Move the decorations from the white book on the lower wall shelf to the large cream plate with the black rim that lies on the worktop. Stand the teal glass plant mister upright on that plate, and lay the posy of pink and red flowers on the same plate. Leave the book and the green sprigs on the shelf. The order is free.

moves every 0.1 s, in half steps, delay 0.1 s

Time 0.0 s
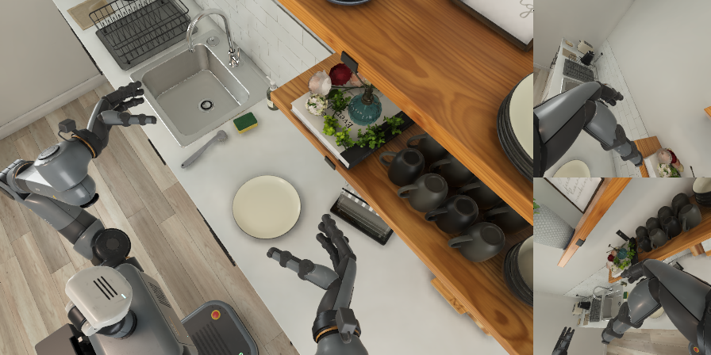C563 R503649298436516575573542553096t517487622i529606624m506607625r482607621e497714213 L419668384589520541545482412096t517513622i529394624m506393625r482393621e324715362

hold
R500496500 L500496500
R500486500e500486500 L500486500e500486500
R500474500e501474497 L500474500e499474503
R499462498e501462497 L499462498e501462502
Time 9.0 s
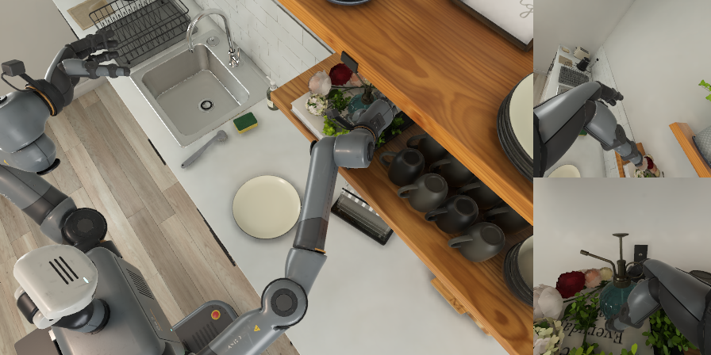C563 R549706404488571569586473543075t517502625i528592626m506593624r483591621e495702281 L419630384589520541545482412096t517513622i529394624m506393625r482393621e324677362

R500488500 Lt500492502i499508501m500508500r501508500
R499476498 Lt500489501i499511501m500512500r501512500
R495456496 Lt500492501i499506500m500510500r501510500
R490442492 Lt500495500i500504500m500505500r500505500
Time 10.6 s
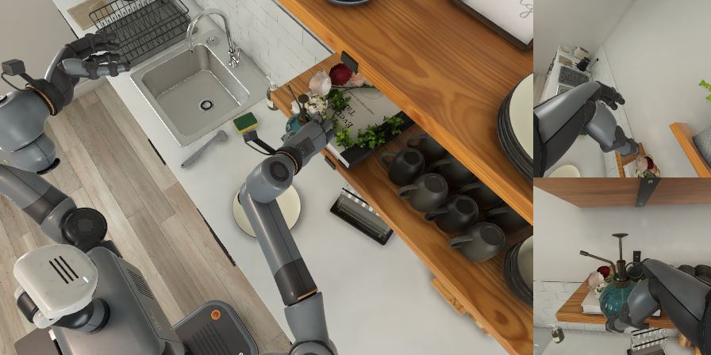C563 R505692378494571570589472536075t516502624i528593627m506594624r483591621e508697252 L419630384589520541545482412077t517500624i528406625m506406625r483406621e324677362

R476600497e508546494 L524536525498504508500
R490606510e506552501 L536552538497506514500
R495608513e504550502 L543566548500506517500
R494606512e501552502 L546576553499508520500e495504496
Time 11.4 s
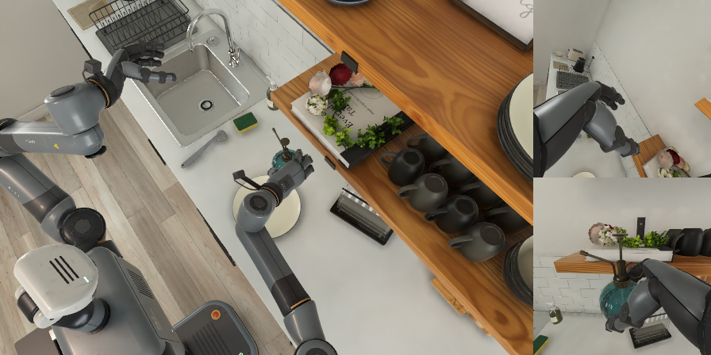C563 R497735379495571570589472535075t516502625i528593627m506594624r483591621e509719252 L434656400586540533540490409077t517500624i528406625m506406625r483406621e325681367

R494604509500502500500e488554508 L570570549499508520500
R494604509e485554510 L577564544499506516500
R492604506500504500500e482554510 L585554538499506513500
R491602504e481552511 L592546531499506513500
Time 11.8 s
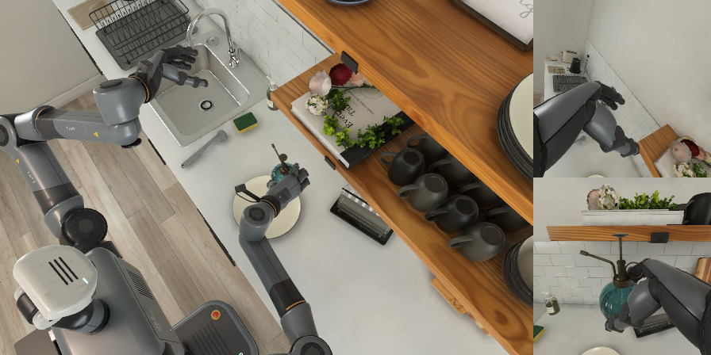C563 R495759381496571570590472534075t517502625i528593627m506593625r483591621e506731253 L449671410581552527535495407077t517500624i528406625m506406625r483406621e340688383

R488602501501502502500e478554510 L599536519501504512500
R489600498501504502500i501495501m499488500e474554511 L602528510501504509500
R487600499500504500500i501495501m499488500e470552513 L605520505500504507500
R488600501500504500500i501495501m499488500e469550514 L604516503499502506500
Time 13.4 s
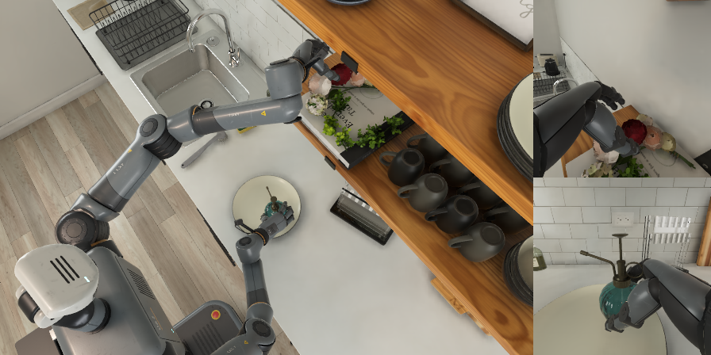C563 R485838384500572570592473528075t517502625i528593627m506593625r483591621e473770266 L528690427571568521528500404077t517500624i528406625m506406625r483406621e420698380

Ri501496500m499487499
Ri501496501m499488500 L497498499
Ri501496501m499487500
R500498500i501496501m499487500
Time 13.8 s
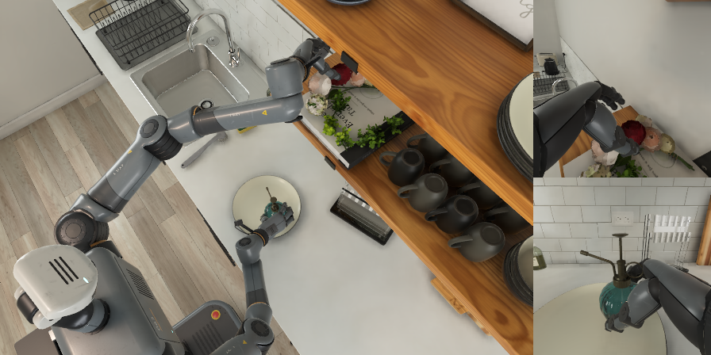C563 R485838384500572570592473528075t517502625i528593626m506593625r483591621e473770266 L528690427571567521528500404077t517500624i528406625m506406625r483406621e420698380

R499504498502502499500i501496501m499487500 L501502502
R499514498i501496500m499487499 L506510501
R496524498i501495500m499487499 L513520501502500499500
R498530497i501496500m499487499 L521532505
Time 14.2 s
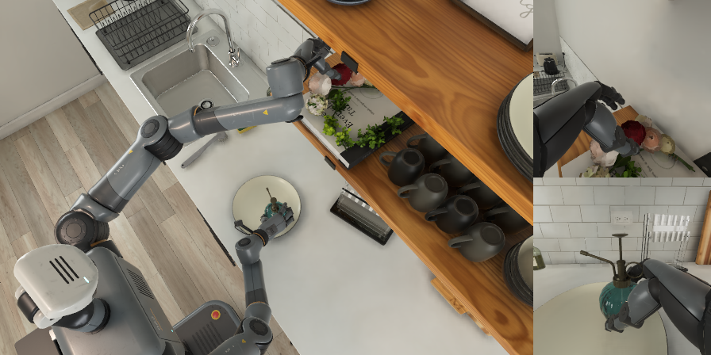C563 R485840384501571570592472527075t517502625i528593627m506594625r483591621e471771267 L529691428571567521528500404077t517500624i528406625m506406625r483406621e420698380

R497526499i501496501m499487500 L526538509
R500518500i502496501m499487500e470512506 L525536507
R500510500i502496501m499487500e474514498 L519526504
Rt500524500i502496501m499488500 L512518504
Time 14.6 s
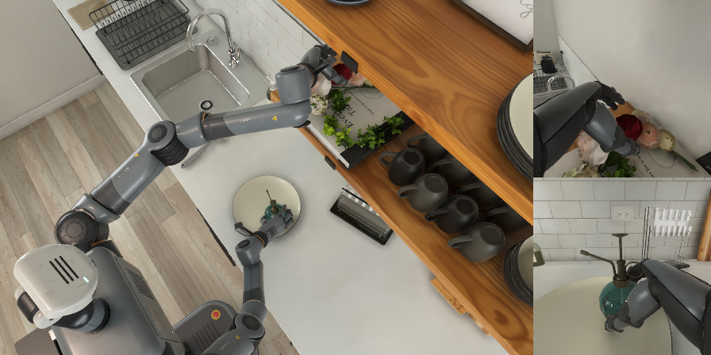C563 R485845384501571570592472527075t518502625i528593626m506593625r483591621e465772270 L534699430571567521528500404077t517500624i528406625m506406625r483406621e424701377

R499506496499500498500i502495500m499488499 L507510503
Rt498523499i502495500m499487499
R502506499t497523499i502495500m499487499
Ri502495501m499487500
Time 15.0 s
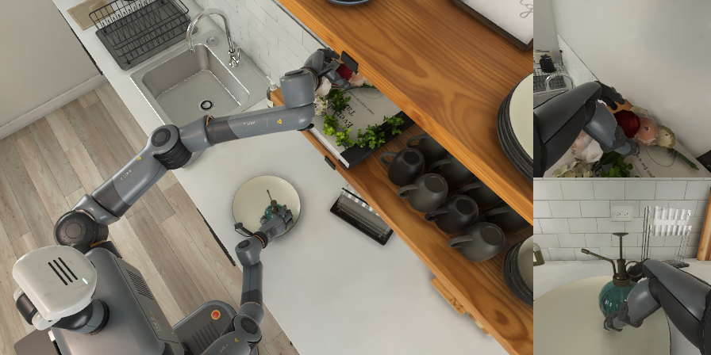C563 R484846384501571570592472527075t520503625i528594626m506594625r483591621e464773269 L536702430571567521528500404077t517500624i528406625m506406625r483406621e426702376

Ri502495501m499487500
Rt497523499i502495501m499487499
Rt498511500i501497500m499493500 L501500502t500496500i500505500m500505500r500505500
Rt501500500i500500499m500499500
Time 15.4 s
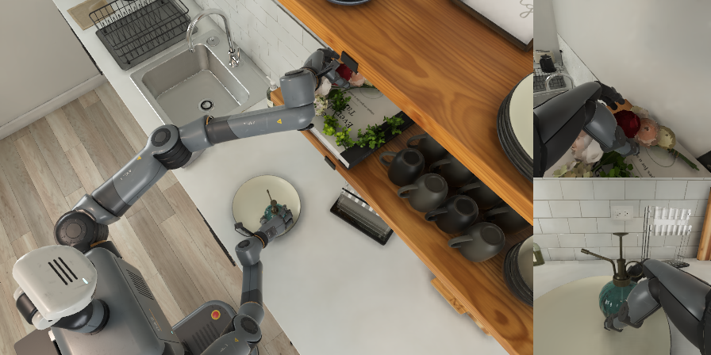C563 R484846384501571570592472527075t519503625i528594626m506594625r483591621e464773269 L536702430571567521528500404077t517500624i528406625m506406625r483406621e425702376

Rt500499500i500501500m500501500r500501500 Li500505500m500505500r500505500
R502506499t500499500i500502500m500502500r500502500 Lt500496500i500505500m500505500r500505500
Rt499499501i500502501m500503500r500503500 Li500505500m500505500r500505500
Rt499499501i500500501m500503500r500504500 Lt500496500i500505500m500505500r500505500
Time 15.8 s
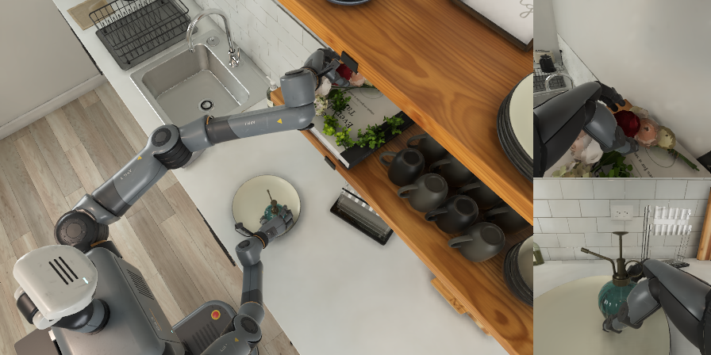C563 R485846384501571570592472527079t520500624i528595626m506595625r483592621e464773269 L536702430571567521528500404067t517496624i527412625m506412625r484412621e425702376

Rt498491498i501505499m500510500r499511500 Lt500497500i500505500m500505500r500505500
Rt497489497i501509497m500510500 Lt500496500i500505500m500505500r500505500
Rt497488496i501511496 Li500505500m500501500r500505500
Rt498494498i501510496r500505500 Lt500501500i500505500r500505500
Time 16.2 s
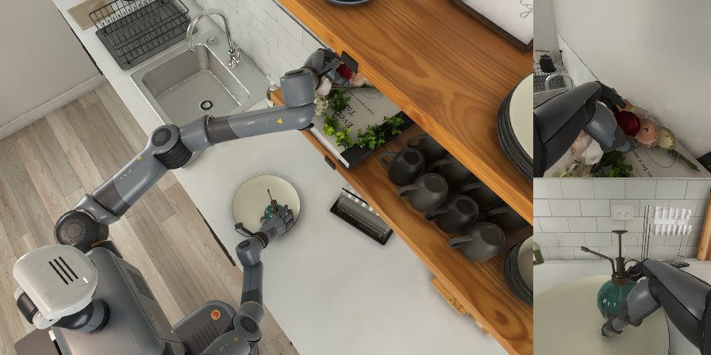C563 R485847384501571570592472527094t519492623i528600625m506604625r482602621e464773269 L536702430571567521528500404058t517492624i527418625m506417625r484418621e426702376

Ri500504499 Li500505500m500499500r500505500
Ri500499501 Lt499500500i500501500
Lt500494500i500501500m500502500
Lt500490500i500502500m500503500
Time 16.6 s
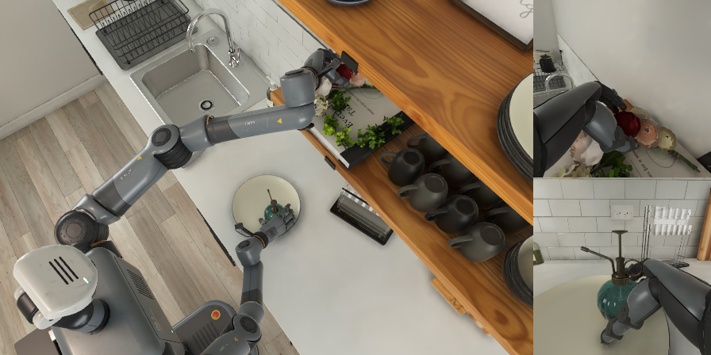C563 R485846384501571570592472527096t518486622i529609622m506606625r482607621e464773269 L536702430571567521528500404057t517493624i526422625m506417625r485424621e425702376

hold
Rt498500500 Li500504499m500503499r500501500
Lt500492499i500505499m500504499r500502500
hold
Rt498501500
hold
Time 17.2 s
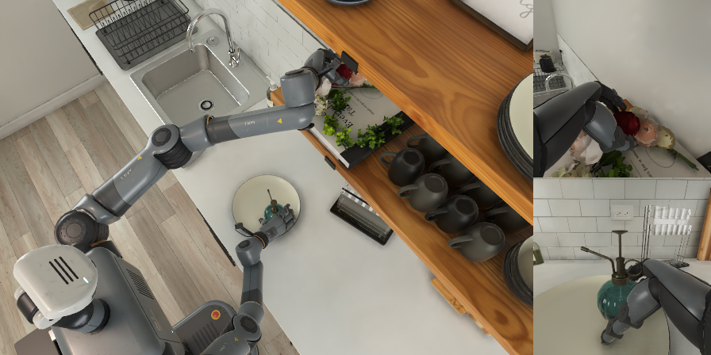C563 R485846384501571570592472527096t517486622i529607623m506606625r482607621e464773269 L536702430571567521528500404054t517491623i526423624m506418624r485426621e426702376

hold
R499492491 L499488498
R499480484i500499500 L496474498e501480497
R498468472t501500500 L493456493
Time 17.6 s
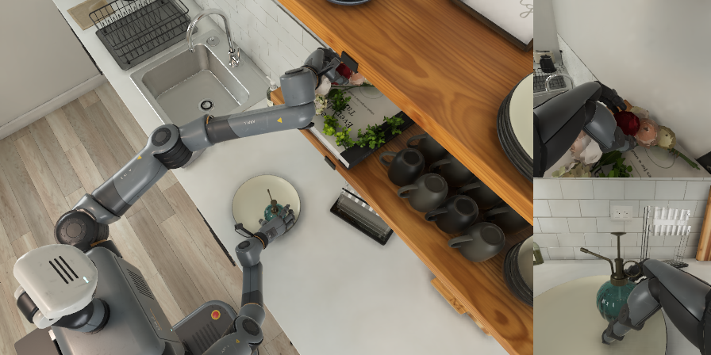C563 R485845383501572570592472527096t516487622i529607623m506606625r482607621e465774268 L536700430571567521528500404053t516490623i526423624m506418624r485426621e426702375

R498458458 L485444489
R504450446500500500500i500501500 L460448477
R513448442497500499500e549494427 L433458466t502493500
R531452442491498497500e553482432 L413466466
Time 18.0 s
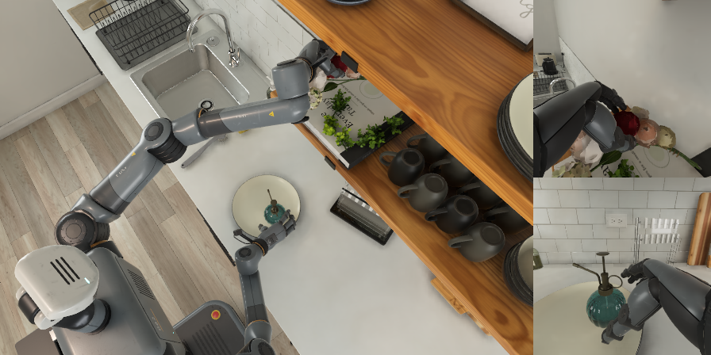C563 R486835373502572570592472527096t517487622i529606623m506606625r482607621e474775254 L530690426572567521528500404053t516490623i526423624m506418624r485426621e423697377

R548456440485498496500e554474434 L404468467
R559458437485500496500e550468436 L403472462
R562458438485500496500e548464443 L406476453t501492500i499506500m500505500r500502500
R558462443485500496500e541462450 L407486443e427500529
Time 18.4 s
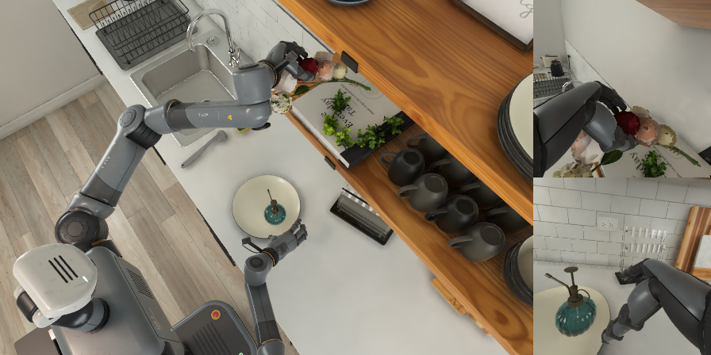C563 R497826359504578562591472530096t517487622i529606623m506606625r482607621e485770239 L509682418572566522529500404052t517490623i526423624m506418624r485426621e406698389

R547470453488500496500e531466461 L408498437e429502525
R532478468492500498500 L405504437e435504518
R519488482494500499500 L405508440e437506514
R507494493 L409520446e436504510
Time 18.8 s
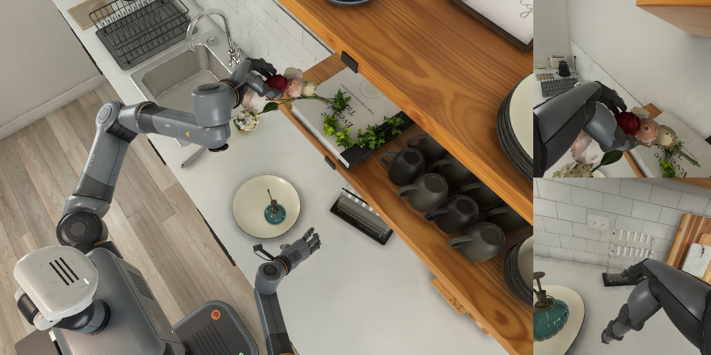C563 R506820350505583555591473533096t517487622i529606623m506606625r482607621e493762229 L486682403572566522529500404051t517490624i526424625m506420625r485428621e387699395

R502498499 L418540452e421496506
L439570469498500504500e417500504
L463594489e433518502
L481608504
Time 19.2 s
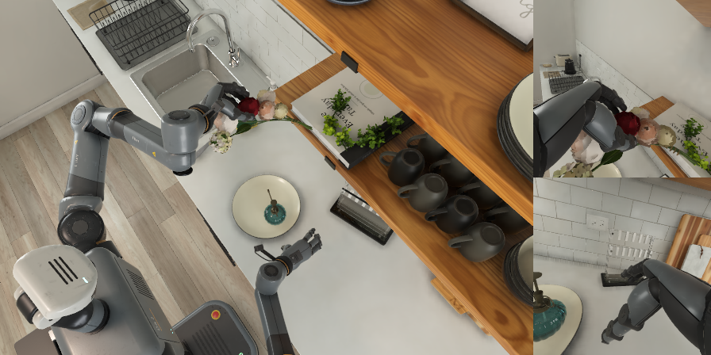C563 R506819349505583555590473533096t517487622i529606623m506606625r482607621e493762229 L473692396572566522529500404051t518490624i526424625m506420625r485428621e374699396

L492612513
L496610515
L492608513t500491499m500502499
L491608511
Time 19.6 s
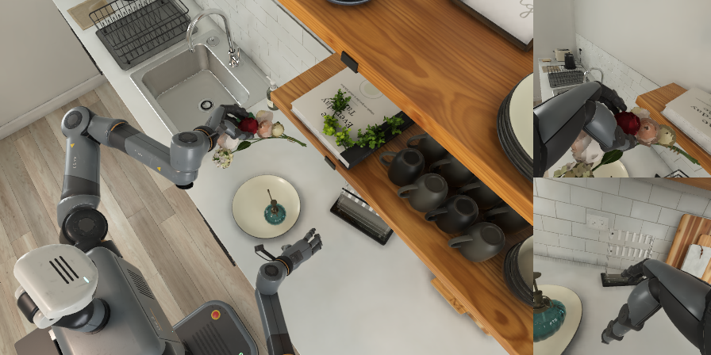C563 R507820350505583555591473533096t517487622i529606623m506606625r482607621e493762229 L471717399571567521529500404050t518489624i526424625m506420625r485428621e364707396

L491606511
L491606516
L492608520e482550495
L493606525e480570492
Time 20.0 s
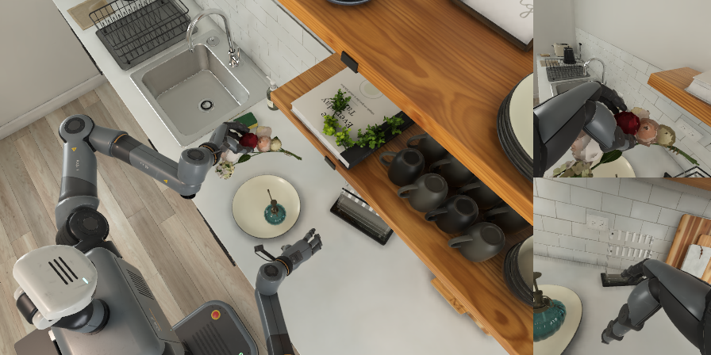C563 R506819349505583555590473533096t517487622i529606623m506606625r482607621e493762229 L469741402571567521528500404050t517488623i526424625m506420625r485428621e358714395

L491604528e478582486
L489602530e475590478
L488602532e478576476
L486600536e480562475
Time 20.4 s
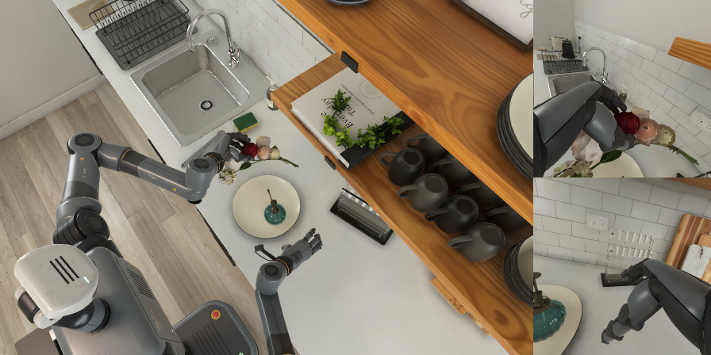C563 R507820350505583555591473533096t517487622i529606623m506606625r482607621e493762229 L467765409571567521528500404049t517488623i526424625m506420625r485428621e353732392

L487600538e482558474
L489600540e482568467
L489596537e489576459
L492598527e495576455
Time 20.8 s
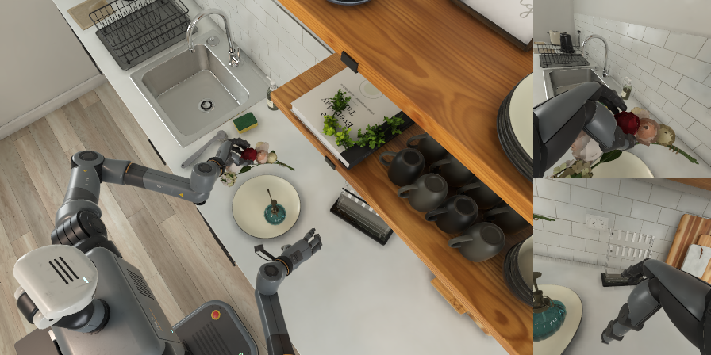C563 R507820349505583555591473533096t517487622i529606623m506606625r482607621e493762229 L464787417571567521529500404049t517488623i526424625m506420624r485428621e349746386

L495594518e502564457
L500588507e508560458
L503582501e511560456
L505578494t501492500i500506499m500505500r500502500e515558451
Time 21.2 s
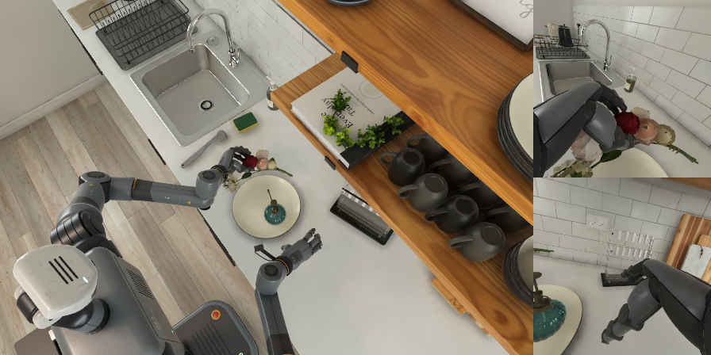C563 R506820349505583555590473533096t517487622i529606623m506606625r482607621e493762229 L463808421571567521529500404049t517488623i526425625m506420624r485428621e349761377

L505574489e516550453
L505570487e517546451
L505566489e519538457
L503550491499500498500e516526470
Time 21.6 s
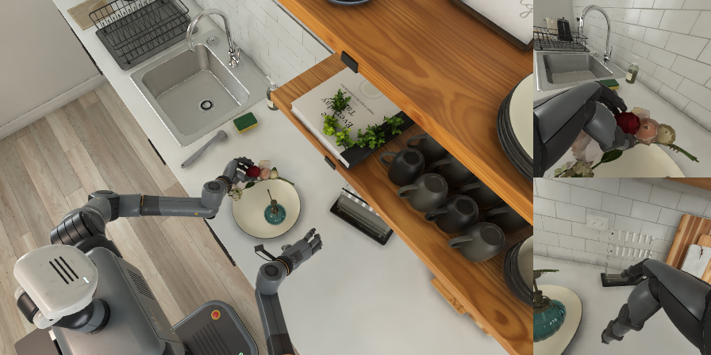C563 R507820349505583555591473533096t517487622i529606623m506606625r482607621e493762229 L464824418571567521529500404048t517488624i526426625m506422625r485429621e353773366

L501532494e510518479
L501516497
hold
hold
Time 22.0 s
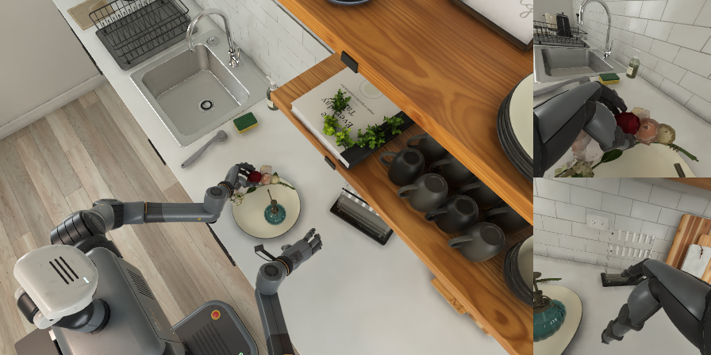C563 R507820349505583555591473533096t517487622i529606623m506606625r482607621e493762229 L465831417571567521529500404047t517488624i526426625m506422625r485429621e355777361

hold
hold
L500498500
L498496501
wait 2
L500500500
hold
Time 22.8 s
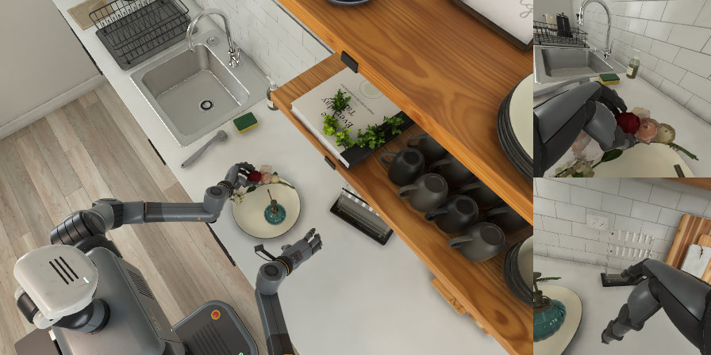C563 R507820349505583555591473533096t517487622i529606623m506606625r482607621e493762229 L465830417571567521529500404047t517487624i526426624m506422625r485429621e355777361

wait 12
Lt501491499i500505499m500504499r500502500
hold
hold
L500510500
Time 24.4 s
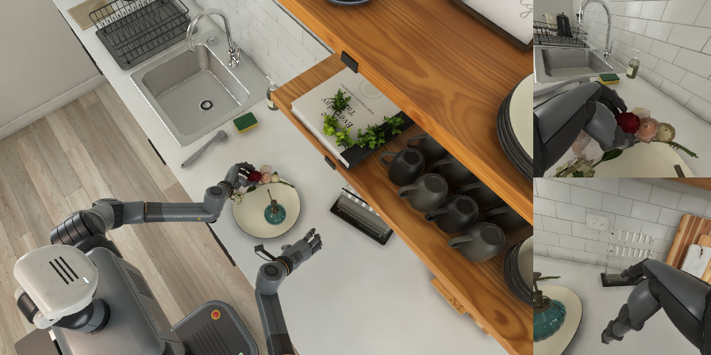C563 R507820349505583555591473533096t517487622i529606623m506606625r482607621e493762229 L465830417571567521529500404045t517486624i526427624m506423625r485430621e355777361

L502522499502500499500e509512482
L501530497e512520472
L499534498e513516476
L500526500e511510485
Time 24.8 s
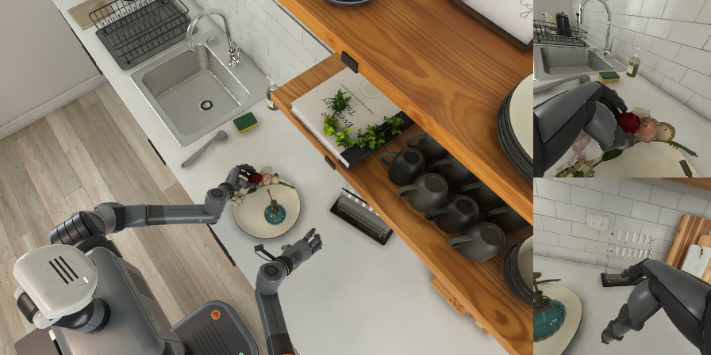C563 R507820350505583555591473533096t517487622i529606623m506606625r482607621e493762229 L465835417571567521529500404045t517486624i526427624m506423625r485431621e357779358

L500514500e508508487
hold
hold
L498506501
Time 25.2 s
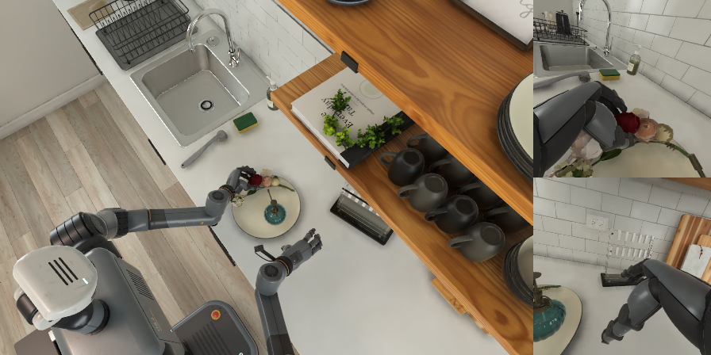C563 R506819349505583555590473533096t517487622i529606623m506606625r482607621e493762229 L465838417572566522529500404044t518486623i526427624m506424624r485431621e359781355

hold
Lt499492500
hold
hold
Lt499494499i500503500m500501500
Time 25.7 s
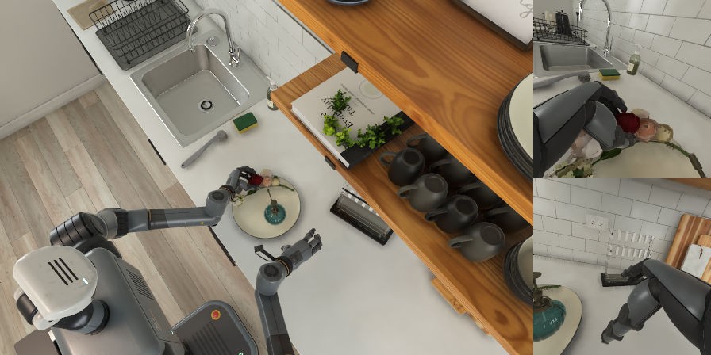C563 R506819349505583555591473533096t517487622i529606623m506606625r482607621e493762229 L465838417572566522528500404044t518486624i526427624m506424624r485431621e359781355

Lt500498500i500501500
Lt500501500i500499500m500499500r500499500
Lt500501500i500498500m500498500r500498500
Lt500501500i500497500m500497500r500497500
Lt500502500i500497500m500497500r500497500
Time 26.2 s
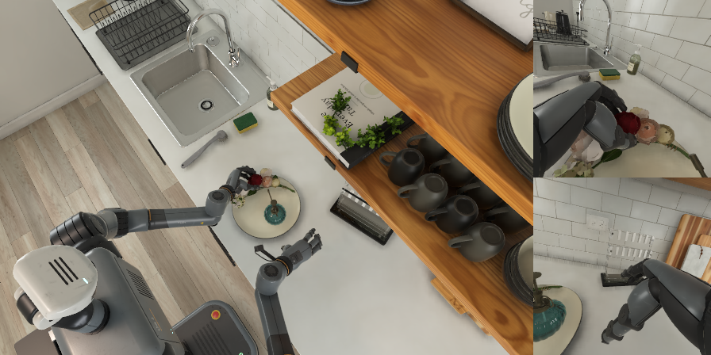C563 R506820349505583555591473533096t517487622i529606623m506606625r482607621e493762229 L465838417572566522529500404048t518489624i526426624m506422624r485430621e359781355

Lt500505500i501492500m500494500r499493500
Lt499510499i501485500m500490500r499484500
Lt499516499i502480500m500485500r499483501
Lt499515499i502483500m500483500r498480500
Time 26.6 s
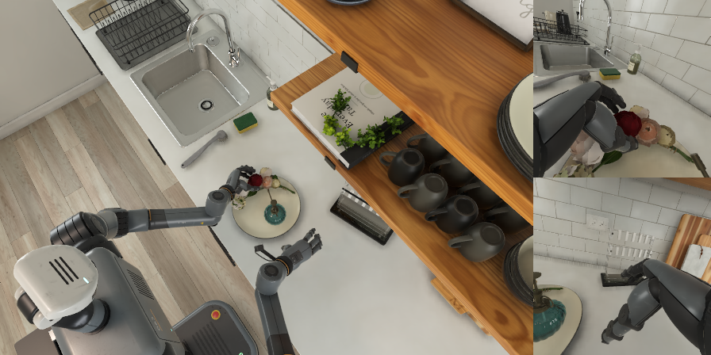C563 R507820349505583555590473533096t517487622i529606623m506606625r482607621e493762229 L465839417571567522529500404071t517498623i527411625m506412625r484415622e359781355

Lt500515498i501485499m500482500r498478499
Li501491499m500487500
Lr499490499
Li500497500
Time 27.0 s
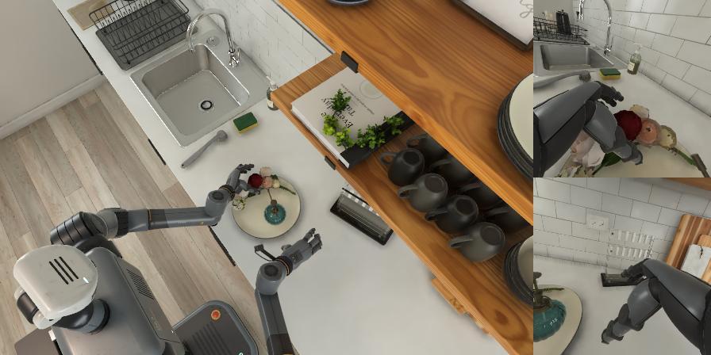C563 R507820349505583555590473533096t517487622i529606623m506606625r482607621e493762229 L465839417571567521529500404096t517512622i529396624m506394625r482395621e359781355

hold
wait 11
L499498498
L493492497
L488484496
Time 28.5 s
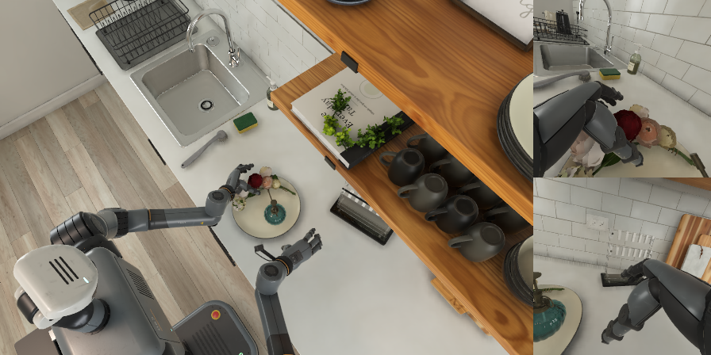C563 R507820349505583555591473533096t517487622i529606623m506606625r482607621e493762229 L464838417571567521529500404096t517513622i529394623m506393625r482393621e358781355

L477470494
L467454491
L461442493
L462436497e448478509
